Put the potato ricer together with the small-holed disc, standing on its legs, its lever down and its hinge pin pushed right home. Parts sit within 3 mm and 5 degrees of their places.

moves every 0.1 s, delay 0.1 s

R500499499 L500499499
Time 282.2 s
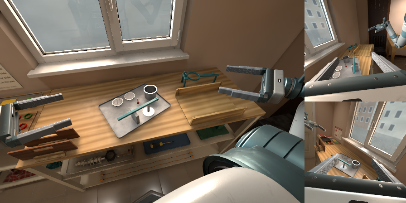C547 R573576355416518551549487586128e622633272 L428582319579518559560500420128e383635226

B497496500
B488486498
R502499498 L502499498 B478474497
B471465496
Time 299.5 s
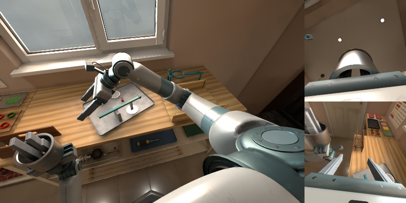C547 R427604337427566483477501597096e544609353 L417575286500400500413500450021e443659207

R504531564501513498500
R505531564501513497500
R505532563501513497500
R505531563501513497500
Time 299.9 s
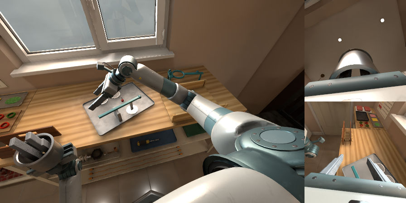C547 R428615359427568493492501600091e550611353 L417575286500400500413500450021e443659207

R505532563501513498500
R504531563501513498500
R505532563500513498500
R504531563500513497500
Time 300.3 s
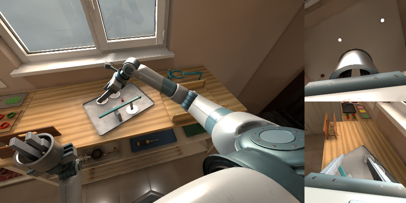C547 R429627381429570504506501600091e551611352 L417575286500400500413500450021e443659207

R504531563500513497500e484499500
R504530562501513498500
R505529558501512498500
R504525552500511498500
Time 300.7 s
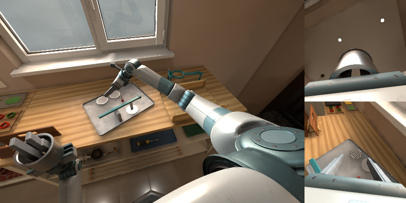C547 R431638403433573514521501598091e547611353 L417575286500400500413500450021e443659207

R503519541500509498500
R502513530500507499500
R500507516
R500502507
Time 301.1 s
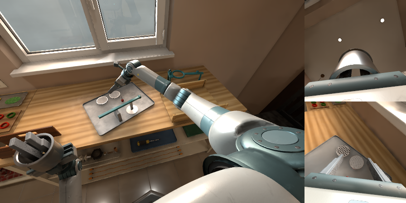C547 R432646419436574520531501595091e542609353 L417575286500400500413500450021e443659207

R500499501501501500500
hold
hold
hold
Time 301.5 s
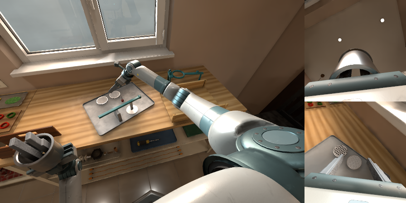C547 R432647421436574522533501594091e541608354 L417575286500400500413500450021e443659207

hold
hold
R499498498
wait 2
R497508500
R494519501
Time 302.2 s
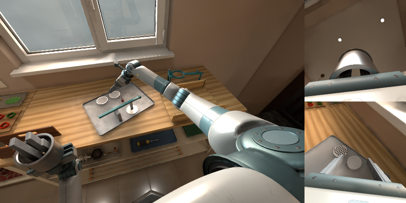C547 R432647421436574522533501594091e541608353 L417575286500400500413500450021e443659207

R492529501
R491533502501500499500
R492532502
R493527501
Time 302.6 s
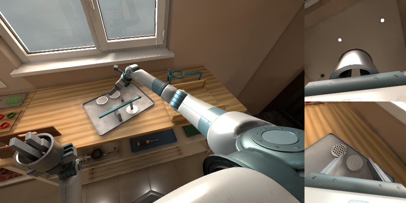C547 R429655422437574522533501594091e537610352 L417575286500400500413500450021e443659207

R495520501
R497513500
hold
R500502499
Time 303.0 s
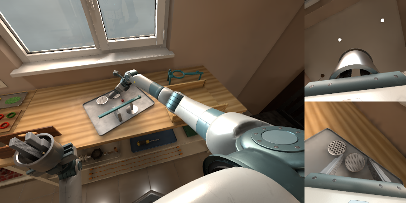C547 R427664422437574522533500594091e533611350 L417575286500400500413500450021e443659207

hold
R501499499500500500480
hold
hold
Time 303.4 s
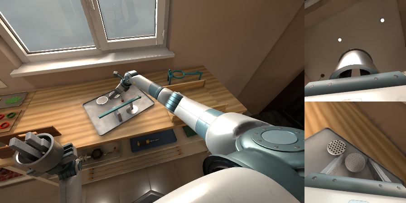C547 R427665422437574522533500594091e533612350 L417575286500400500413500450021e443659207

hold
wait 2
R500484499500500500490
R500468499
R500449499
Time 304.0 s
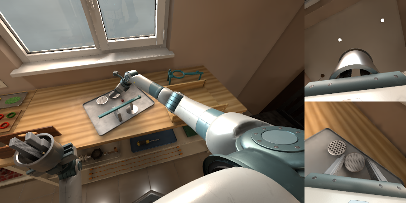C547 R427662422437574522533500594078e533611350 L417575286500400500413500450021e443659207

R500438498e503481512
R500430498
R501428497
R500429491500499500500
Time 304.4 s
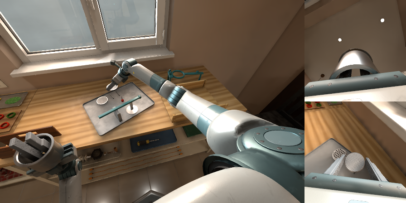C547 R427642422437574522533500594078e535606354 L417575286500400500413500450021e443659207

R499431483500497500500
R498433475500495500500
R497436468500494500500
R496437463500493500500e496480508
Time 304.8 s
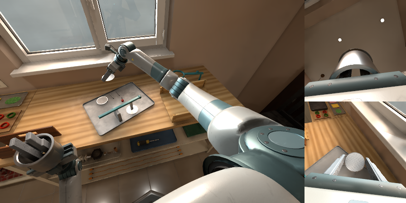C547 R427619417436574521530499595078e537597359 L417575286500400500413500450021e443659207

R495438461500493500500
R495439460499493500500
R495440459499492500500
R496441457499492500500
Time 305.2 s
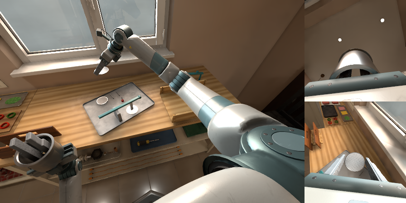C547 R425598404435574516523499597078e537590362 L417575286500400500413500450021e443659207

R496442455500491500500
R495443453500491500500
R495444452499491500500
R494446450499491500500e480473503
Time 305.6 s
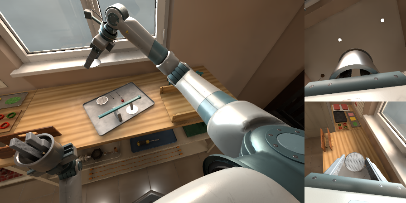C547 R424578389434574509513499599078e534581364 L417575286500400500413500450021e443659207

R495448448499491500500e477475501
R495451445500490500500e477475500
R494454443500489500500
R494457440500489500500
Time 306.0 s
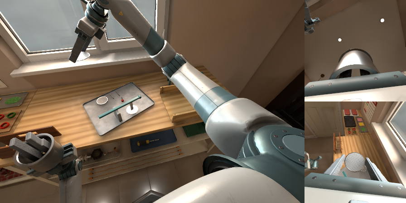C547 R422561372433574502503500600078e527572365 L417575286500400500413500450021e443659207

R494461437499488500500e481469499
R494467434499488499500e485470499
R494474431499487499500e482474497
R494483429500487500500 Le502500502
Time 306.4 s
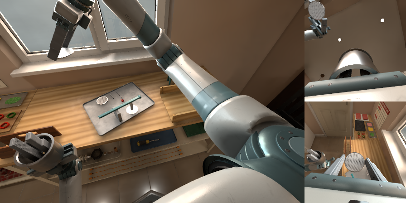C547 R420548351434575493489500599078e521562365 L417575286500400500413500450021e443659207

R494490428500486500500
R494500427499486500500
R494508427499486500500
R494517430499487500500
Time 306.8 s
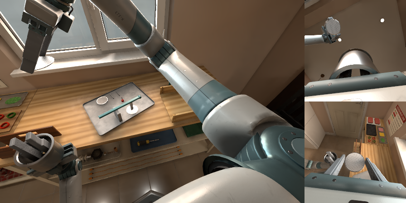C547 R418546326436575482474500596078e513558363 L417575286500400500413500450021e444659208

R494523432499488500500
R495531435499488499500e473526484
R496535438499488499500
R496537444500489500500
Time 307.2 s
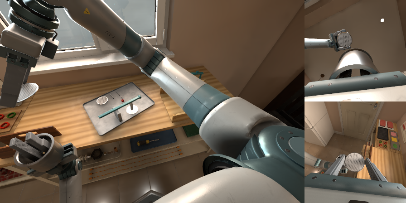C547 R416554304440575473460501592078e504563358 L417575286500400500413500450021e444659208

R497535451500491500500
R498528461500493500500
R499521472499495500500
R500511483
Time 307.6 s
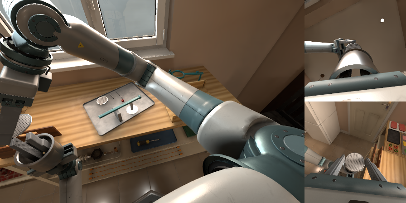C547 R414566288443575467451501587078e498572353 L417575286500400500413500450021e444659208

R501505492
R502501497500499500500
hold
hold
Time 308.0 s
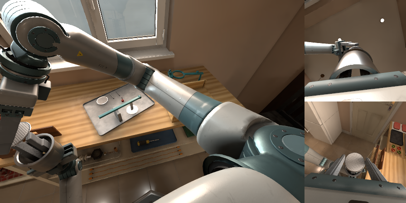C547 R414568285444575465449502586078e496575352 L417575286500400500413500450021e444659208

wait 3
R502499500
hold
R502499500
hold
hold
R501506499500500499500
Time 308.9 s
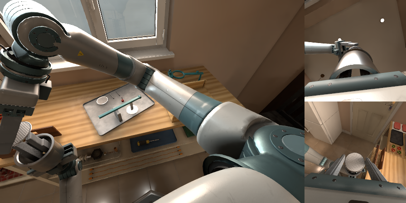C547 R414569285444575465449502586078e497575352 L417575286500400500413500450021e444659208

R501513499
R501516499499500499500
R502513499
R502508499
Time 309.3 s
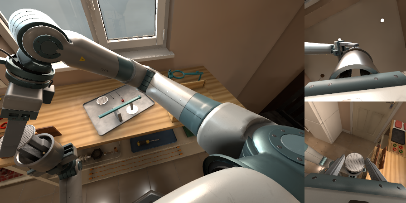C547 R414573285445575464449503586078e497577352 L417575287500400500413500450021e444659208

R501503499500500500536
hold
R501500499
hold
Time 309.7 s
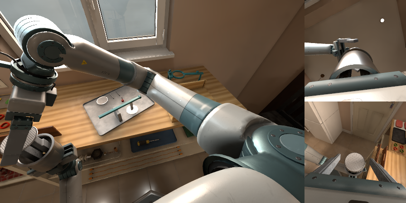C547 R414574285445575464449503586114e498579352 L417575286500400500413500450021e444659208

R501501499
R501509499499500504500
R502520500497500508500
R503529500496500511500
R503532500496500513500
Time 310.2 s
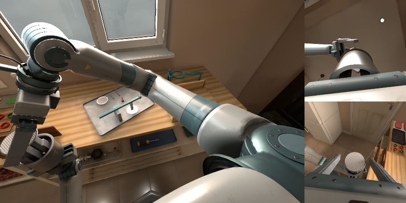C547 R415577285442573463449502586114e501584352 L417575287500400500413500450021e444659208

R502527499497500510500
R502521499498500506500
R501512499499500503500
hold
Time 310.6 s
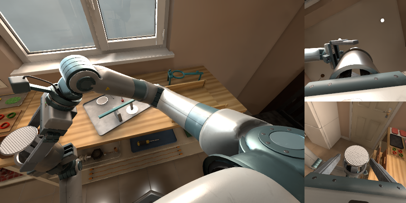C547 R415587285434564461448500586114e510600349 L417575286500400500413500450021e444659208

hold
hold
R501499499500500500471
hold
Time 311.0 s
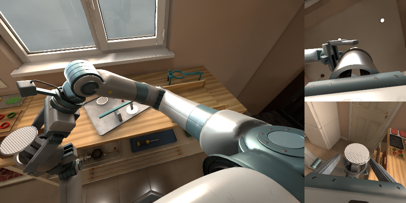C547 R415589285433563460449499586114e511602349 L417575287500400500413500450021e444659208

hold
hold
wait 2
R500487499
R500473499
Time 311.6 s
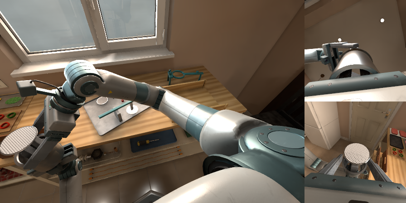C547 R415589285433563460449500586097e511602349 L417575287500400500413500450021e444659208

R500462499e483475505
R501457499
R501454499
R501450499
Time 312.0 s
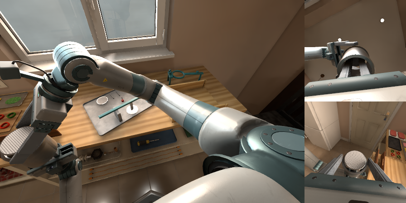C547 R415577285433563460449500586097e507594351 L417575287500400500413500450021e444659208

R501451498
R501453499
R501457498
R503460501
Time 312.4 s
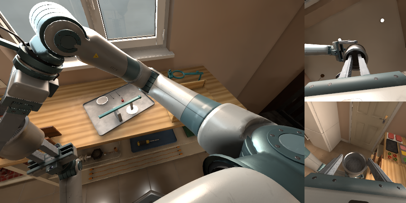C547 R415560285433563460449500586097e501580353 L417575286500400500413500450021e444659208

R510463511500502501500
R519467523500505501500
R530480538499508501500e532492518
R538493547500510500500e544505521 L503499500500500501500
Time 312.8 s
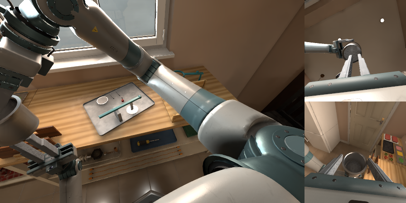C547 R418548290432563463452499587097e501570356 L417575287500400500413500450021e444659208

R542504553500510500500e552514520 L509498500500499505500
R543508554500510500500e556517518 L516496500500498510500
R543509554500511500500 L524495499500496515500
R543510553500511500500 L529494499499495520500
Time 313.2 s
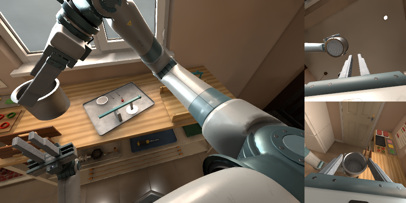C547 R432549308427562471462500593097e517572362 L420574287507400500414494449021e442659207

R542511553500511500500 L532494499499494522500
R542512553500511499500 L533496500499494523500
R542513553500511499500 L532498501500494523500
R542513553501511500500 L531501502500494524500
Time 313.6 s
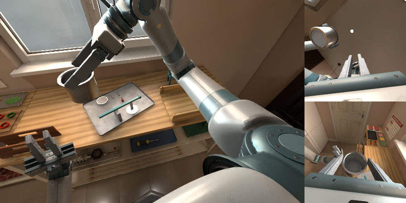C547 R446553327424562480475500597097e538578366 L431572287531405503422473444021e433658206

R542514553501511500500e557519495 L529504503500494524500
R542514553500511500500 L528507504499493524500
R542515553500510499500 L526510505499493523500
R542516553500510499500 L524513506499493523503
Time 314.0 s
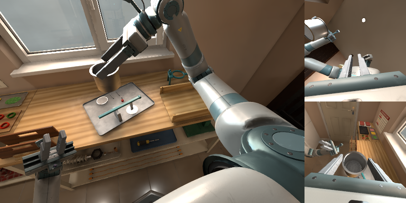C547 R460559346422562490487500599097e558584365 L441574289556417507437452439021e421656205

R542516553500511500500 L521515507500493523500
R542517552500511500500 L519516508500492523503
R541518552501511500500 L516518508500492523500
R541519552501511500500e542512482 L514520508499492523506
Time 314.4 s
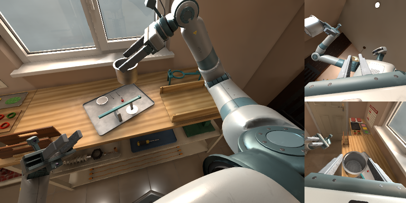C547 R474565364422562499500500600097e577589361 L448580292575435513458438434027e411653204

R541519552501511500500e537511482 L510522509500492523500
R541520551500511500500 L507523511500491522505
R541521551500511499500 L504524512500491522500
R541521551500511499500 L501524512500491522500
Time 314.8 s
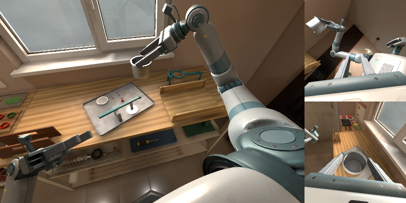C547 R488572383422562509512500599097e591593355 L451587295588457521482429432038e400648202

R542522551500511499500 L497525512499491522500
R541522551501511500500 L494525512500490522503
R541523551501511500500e518506487 L491524513500490522500
R541523550501511500500e513506489 L488524513500490522500
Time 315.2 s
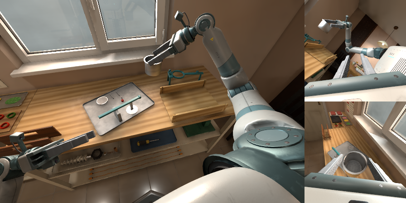C547 R502580401424562519524500597097e601594349 L451596300593481532509428431041e390643201

R541524550500510500500 L484524514500490522500
R540525550500510500500 L480523514500489522500
R540526550500511500500 L477522514500489522500
R540526549500511499500 L474520514500489521500e478481496
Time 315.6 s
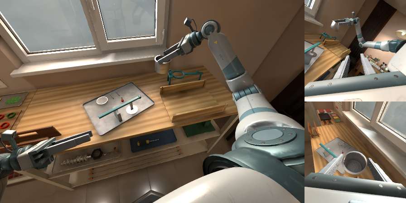C547 R516589419427562527535500594097e606596345 L445604305590505543535433434041e381636199

R540526549501511499500 L471519513501489521500e480482497
R540526549501510499500 L468517513501488521500
R540528549500510500500 L465515513501488521500
R539528548500511500500 L463512512501488521500
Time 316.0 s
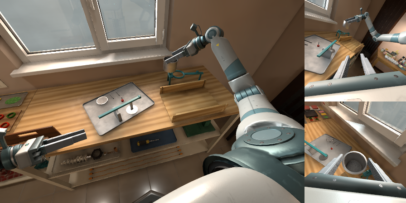C547 R530598437431563536546500589097e607596344 L435611310580527554559446440041e374629197

R539529548500511500500 L460510512501488521500
R538528547501511500500e485501510 L458507511502487520500
R536526544501510500500 L456505510502487520500
R532524539501509499500 L454502509502487520500
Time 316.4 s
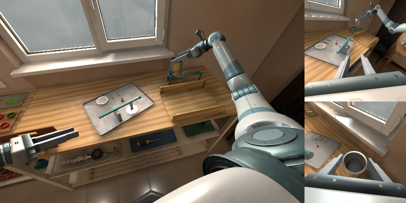C547 R544609453435563544556501583097e605596345 L421615315562543565578463450041e367622195

R525518531500507499500 L452498507502487520500
R517513523500505499500 L451496506502487520500
R509505513 L452495505502487518500
R503500505501502500500 L457495504502488516500
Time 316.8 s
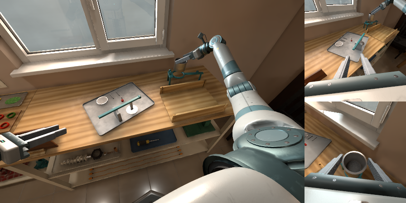C547 R552616464439563548562500578097e600594349 L405614318540554574591484462041e362616193

L466496503502491513500
L475496502502493510500
L486497501501496506500
L493498500
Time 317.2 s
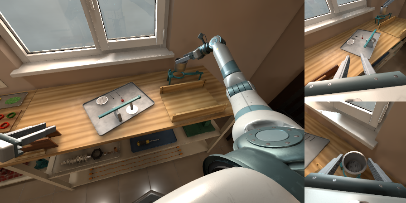C547 R553616465440563550563500577097e600594349 L394613319524557579596499472041e360613192

hold
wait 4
R499498498
R498497498
hold
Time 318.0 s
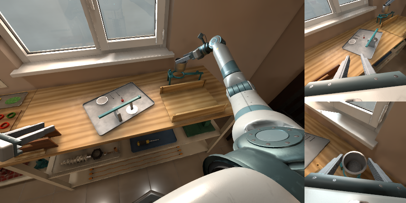C547 R553616465440563550563500577097e600594349 L393613319522558579596500473041e360612192

hold
hold
R499510498
R498522499
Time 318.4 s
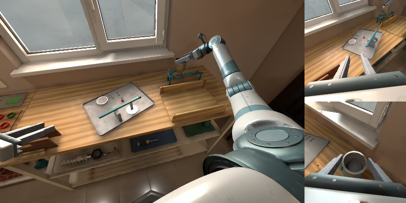C547 R552616465440563550563500577097e600594349 L393613319522558579596500473041e360612192

R498530499
R499529499500500500500
R500527499
R500528498 L500499498
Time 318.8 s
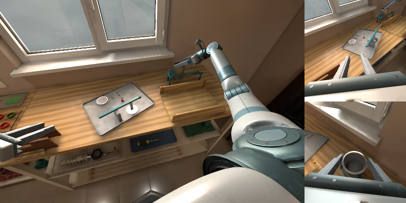C547 R552626465440563549563500577097e599598348 L393613319522558579596500473041e360612192

R500534498
R500539498
R500536498e487513499
R500526499e488510500
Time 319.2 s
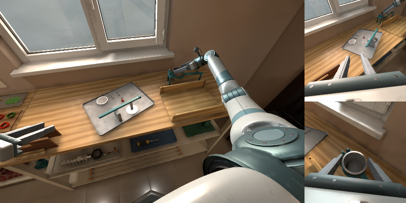C547 R552639465440563549563500578097e597601347 L393613319522558579596500473041e360612192

R500514499
hold
R500500498
hold
